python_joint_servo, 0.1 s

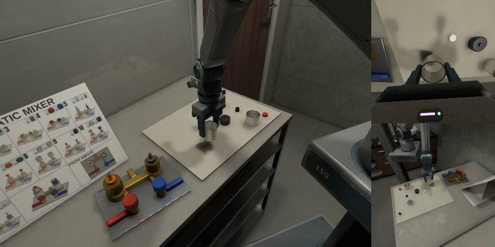R joints 38 45 -24 113 37 29 -22, 314 -389 82, 1 0 -100, -92 -39 0, 58. Torso joints 605. Base. Camera 542 142 571, -21 -76 -62, -94 32 -8
arm.servo_j([0.660, 0.792, -0.415, 1.977, 0.649, 0.499, -0.377])
arm.gripper.move(0.058)
torso.move(0.605)
base.move(0.000, 0.000, 0.000)

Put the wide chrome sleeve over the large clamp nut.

arm.servo_j([0.536, 0.760, -0.470, 1.925, 0.599, 0.591, -0.260])
arm.gripper.move(0.048)
